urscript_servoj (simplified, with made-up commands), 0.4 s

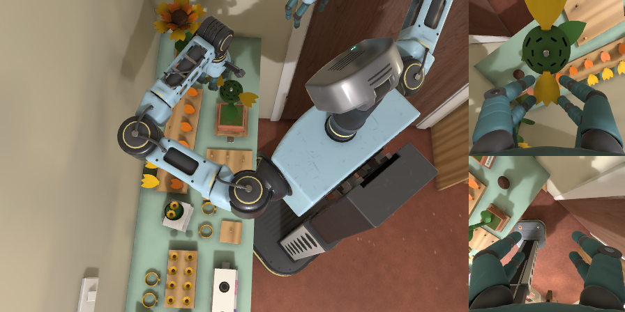R joints 127 64 -107 118 -69 97 -36, 397 -246 353, 1 0 -100, -1 -100 0, 74, tips 19 -45 131, 19 45 131, -19 45 131, -19 -45 131. L joints 89 29 -82 106 88 -98 4, 430 58 266, 5 1 -100, -29 96 0, 34, tips 19 25 131, 19 -25 131, -19 -25 131, -19 25 131. Torso joints 759. Base. Camera -40 367 1284, 23 -19 -95, -62 -78 0
right: servoj([2.2143, 1.1178, -1.8673, 2.0668, -1.2062, 1.6853, -0.6276])
right: rq_move(85)
right: set_thumb([0.019, -0.045, 0.131])
right: set_index([0.019, 0.045, 0.131])
right: set_middle([-0.019, 0.045, 0.131])
right: set_ring([-0.019, -0.045, 0.131])
left: servoj([1.5510, 0.5022, -1.4261, 1.8568, 1.5389, -1.7077, 0.0700])
left: rq_move(177)
left: set_thumb([0.019, 0.025, 0.131])
left: set_index([0.019, -0.025, 0.131])
left: set_middle([-0.019, -0.025, 0.131])
left: set_ring([-0.019, 0.025, 0.131])
set_torso([0.759])
set_base([0.000, 0.000, 0.0000])

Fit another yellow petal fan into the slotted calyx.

right: rq_move(84)
right: set_thumb([0.019, -0.046, 0.131])
right: set_index([0.019, 0.046, 0.131])
right: set_middle([-0.019, 0.046, 0.131])
right: set_ring([-0.019, -0.046, 0.131])
left: rq_move(164)
left: set_thumb([0.019, 0.028, 0.131])
left: set_index([0.019, -0.028, 0.131])
left: set_middle([-0.019, -0.027, 0.130])
left: set_ring([-0.019, 0.028, 0.130])
set_base([0.000, 0.000, 0.0002])
